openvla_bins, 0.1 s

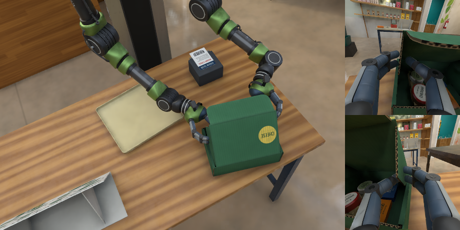R 132 83 1144, 38 76 -52, -92 37 -13, 0, tips 0 -6 141, 12 9 145, -12 10 146. L 353 4 1128, 18 87 -46, -98 20 -1, 13, tips 0 15 145, 12 -15 147, -12 -15 147. Base. Camera 1141, -10 -53 -84

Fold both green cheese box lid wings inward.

128 128 128 128 128 128 1 128 128 128 128 128 128 128 128 128 129 128 127 128 129 130 16 128 127 127 128 129 128 128 128 128 128 128 128
